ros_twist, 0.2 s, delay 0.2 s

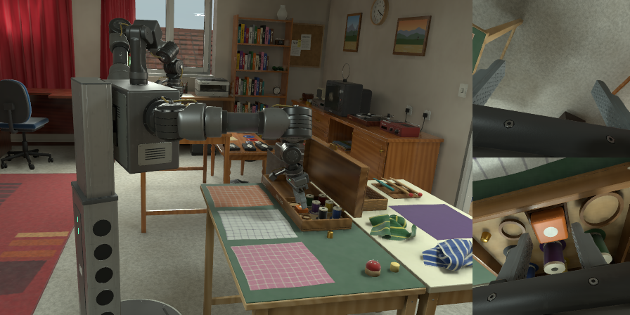R 593 -293 63, 28 -10 -96, 32 95 0, 50. L 356 423 317, 0 0 -100, 0 100 0, 110. Base. Camera -403 -1409 642, 51 82 -27, 86 -51 5

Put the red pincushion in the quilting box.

right_twist: {linear: {x: -0.038, y: -0.170, z: 0.069}, angular: {x: 0.00, y: -0.01, z: -0.04}}
right_gripper: {position: 0.050}
left_twist: {linear: {x: 0.000, y: 0.000, z: 0.000}, angular: {x: 0.00, y: 0.00, z: 0.00}}
left_gripper: {position: 0.110}
cmd_vel: {linear: {x: 0.000, y: 0.000}, angular: {z: 0.00}}
